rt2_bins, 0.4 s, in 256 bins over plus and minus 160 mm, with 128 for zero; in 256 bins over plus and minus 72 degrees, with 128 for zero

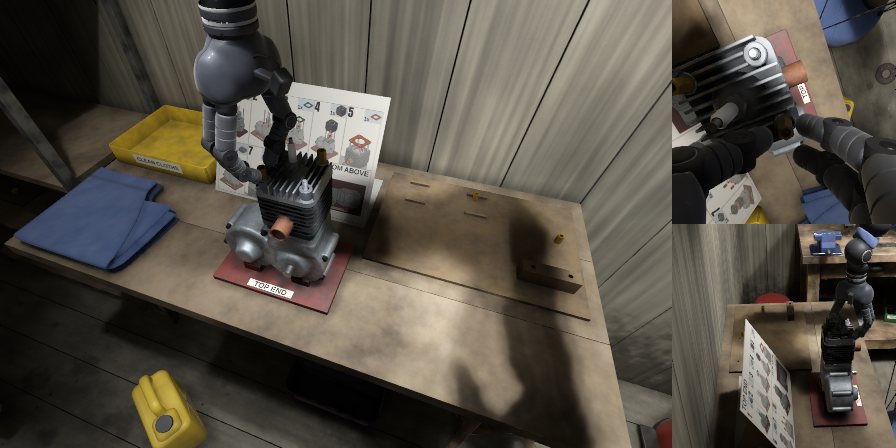R 507 217 303, -1 1 -100, -84 54 1, 18, tips 0 -21 176, 15 19 178, -15 19 178. Base. Camera 133 15 606, 66 14 -74, 21 -98 0

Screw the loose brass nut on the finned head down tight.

0 124 129 129 128 127 188 226 128 128 128 128 128 128 128 128 128 128 128 128
